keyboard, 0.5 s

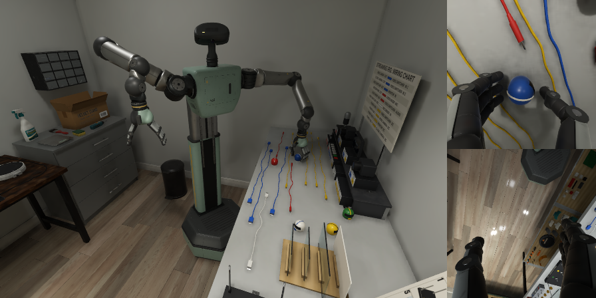R -344 397 845, 0 100 0, 99 0 13, 126, tips 0 -75 145, 23 74 147, 0 74 147, -23 74 147. L 497 734 1276, 0 100 2, -66 -1 75, 62, tips 0 41 145, 23 -38 147, 0 -39 147, -23 -38 146. Base. Camera 764, -1 46 89, 100 2 0

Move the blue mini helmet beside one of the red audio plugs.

L> x37 thumb 0 -11 0 index 0 17 0 middle 0 11 0 ring 0 17 0
